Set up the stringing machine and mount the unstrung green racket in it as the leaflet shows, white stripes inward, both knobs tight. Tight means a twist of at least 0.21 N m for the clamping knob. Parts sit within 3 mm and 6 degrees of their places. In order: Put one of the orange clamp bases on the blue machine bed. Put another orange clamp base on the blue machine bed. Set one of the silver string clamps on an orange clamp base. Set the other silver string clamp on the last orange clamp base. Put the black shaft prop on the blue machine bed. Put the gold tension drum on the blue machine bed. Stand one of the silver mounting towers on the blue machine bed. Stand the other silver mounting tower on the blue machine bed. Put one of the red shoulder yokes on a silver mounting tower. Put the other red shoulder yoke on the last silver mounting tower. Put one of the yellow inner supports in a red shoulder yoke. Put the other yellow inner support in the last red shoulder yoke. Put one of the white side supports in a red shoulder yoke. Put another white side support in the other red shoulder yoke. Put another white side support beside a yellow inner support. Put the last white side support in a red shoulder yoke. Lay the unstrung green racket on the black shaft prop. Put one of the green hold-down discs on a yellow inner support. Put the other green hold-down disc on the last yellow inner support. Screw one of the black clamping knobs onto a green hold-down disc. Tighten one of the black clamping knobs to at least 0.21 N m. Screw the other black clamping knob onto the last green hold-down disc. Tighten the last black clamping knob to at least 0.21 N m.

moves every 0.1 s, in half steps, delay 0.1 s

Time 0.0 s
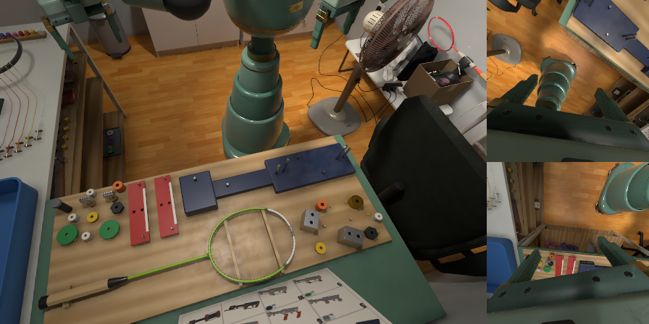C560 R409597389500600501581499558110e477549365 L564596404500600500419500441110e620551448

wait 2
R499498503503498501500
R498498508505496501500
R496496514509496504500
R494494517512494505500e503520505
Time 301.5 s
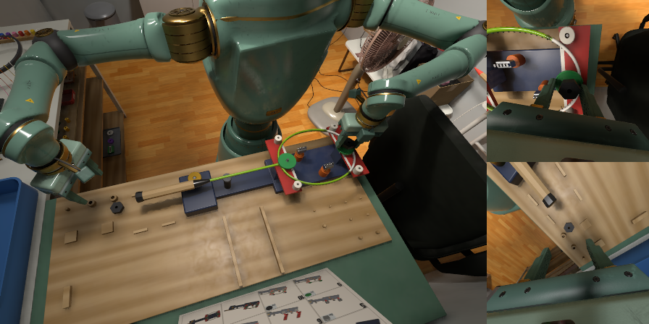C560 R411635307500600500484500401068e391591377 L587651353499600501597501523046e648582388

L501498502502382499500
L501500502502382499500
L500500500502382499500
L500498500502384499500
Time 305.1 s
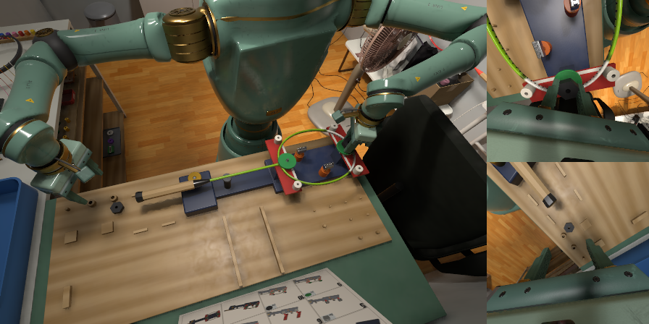C560 R411635307500600500484500401068e391591377 L588651353501600500538500593032e647578388

L494500501500622504500
L494500501500622504500
L494500501500622504500
L494500501500622504500
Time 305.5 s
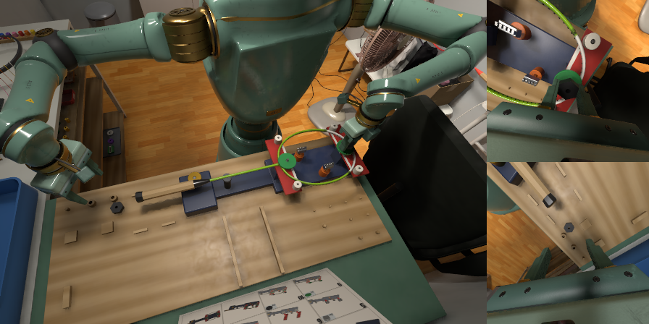C560 R411635307500600500484500401068e391591377 L587651353501600500595500530032e648583389

L494500501500622504500
L494500501500622504500e503520505
L494498501500622504500
L494498501500620504500
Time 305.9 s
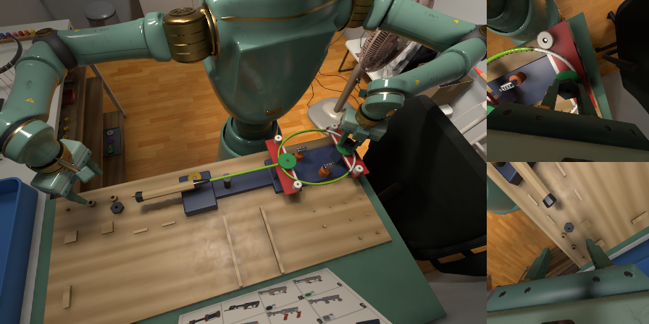C560 R411635308500600500484500401068e391591377 L587651353501600500584499446032e648588389

L494498501500616504500
L496498500502578503500
L496498500502534503500
hold
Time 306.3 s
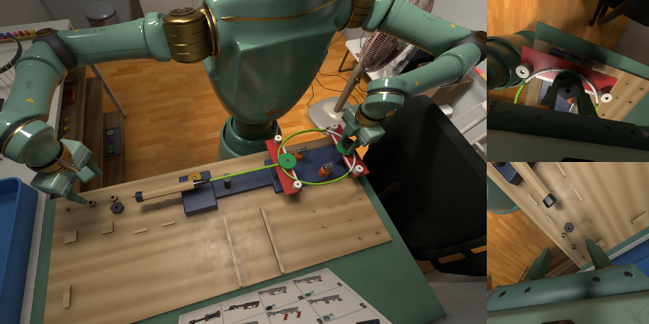C560 R411635308500600500484500401068e391591377 L587651353500600500534500406032e649591390

hold
L500500500500500500500
hold
hold
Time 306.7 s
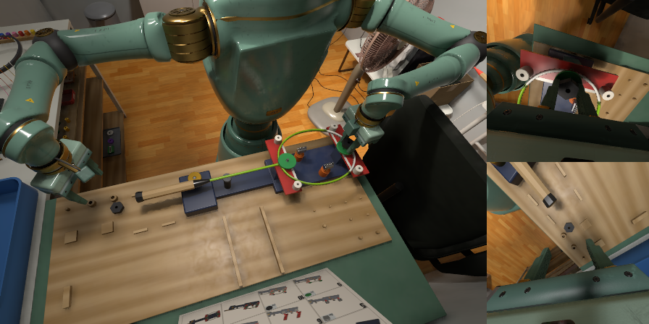C560 R411635308500600500484500401068e391591377 L587651353500600500532500405032e649591390

hold
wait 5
L500500500500500500515
L500500500500500500514
hold
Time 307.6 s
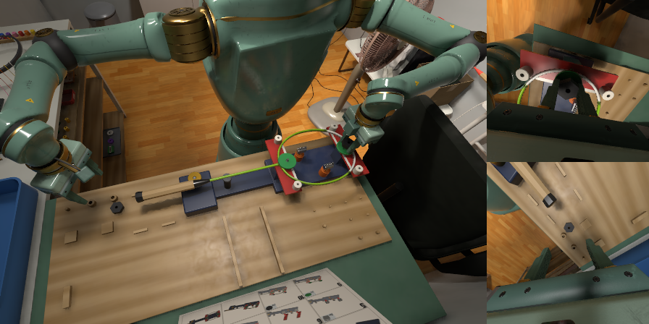C560 R411635307500600500484500401068e391591377 L587651353500600500532500405046e649591390

hold
L498498501501474502500
L497498502502428503500
L497498502503396501500
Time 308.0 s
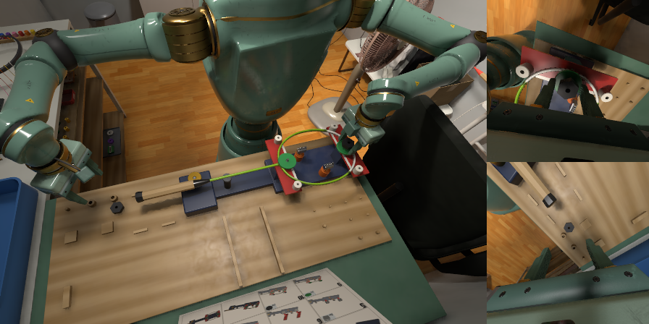C560 R411635307500600500484500401068e391591377 L587651353499600500553501415046e649590390

L498498501502384499500
L500500500502382499500
L500500500502382499500
L500498500502382499500
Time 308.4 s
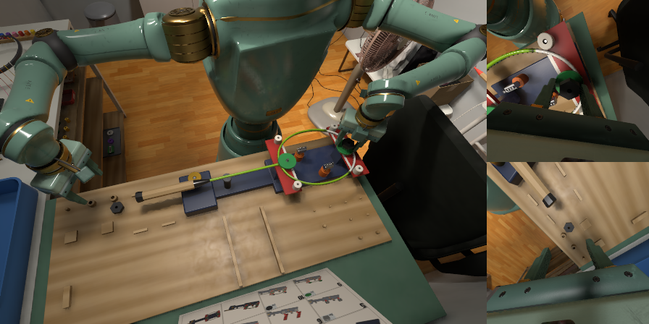C560 R411635307500600500484500401068e391591377 L587651353499600501598501483046e648585389

L501498502501382497500
L501500502501382497500
L501500502502382499500
L500498500502384499500
